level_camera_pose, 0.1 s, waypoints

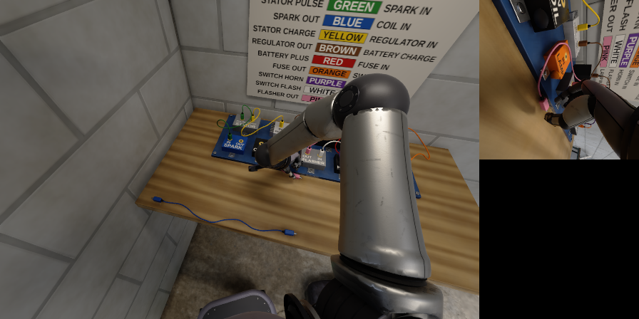R 195 579 402, 49 84 -24, 43 0 90, 14, tips 13 21 105, 13 58 105, 5 37 62, -8 34 55. Base. Head -14 52. Camera 616, 0 78 62, 100 0 0
R549645351549584476543500590014t500500500i500500500m500500500r500500500 B500500500 E500500

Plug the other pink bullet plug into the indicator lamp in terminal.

R549648350549584477543500590014i500499500m500500499
